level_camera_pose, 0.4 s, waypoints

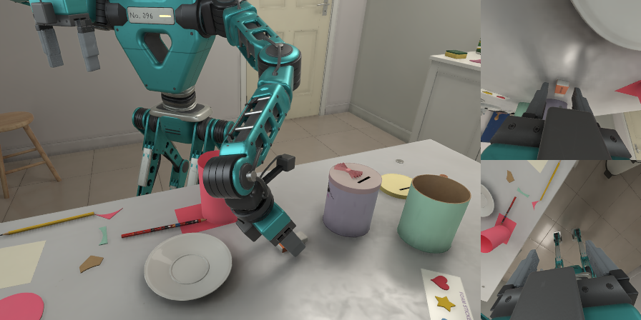R -349 140 673, 0 100 0, -92 0 39, 94. L 84 418 444, 49 83 27, -48 0 88, 48. Camera 439, 0 49 87, 100 1 0
R413535418500600500408500539094 L521604361549583527452500588048

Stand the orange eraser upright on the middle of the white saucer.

L521605361549583527452500588000
